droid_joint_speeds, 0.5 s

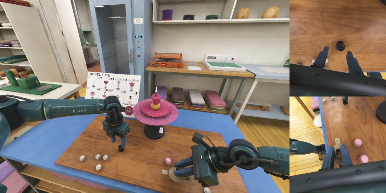R joints 93 43 -114 117 -72 29 -35, 374 -16 98, -3 70 -71, 100 3 -1, 18. L joints 86 57 -97 108 -95 81 42, 433 259 73, 0 0 -100, -16 -99 0, 48. Torso joints 392. Base. Camera 115 27 527, 83 27 -48, 30 -95 0

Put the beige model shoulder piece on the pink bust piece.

[0.52, -0.24, -0.13, 0.15, -0.99, -0.12, 1.90, 1.00, 0.00, 0.00, 0.00, 0.00, 0.00, 0.00, 0.00, 0.57, 0.001, 0.000, 0.000, 0.000]
